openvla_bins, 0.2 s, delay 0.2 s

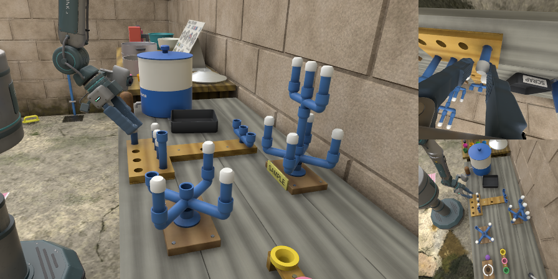R -219 -43 905, 63 71 31, 0 -40 92, 31. Camera 401, 2 -92 -40

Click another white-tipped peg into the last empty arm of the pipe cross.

128 129 128 128 128 128 89
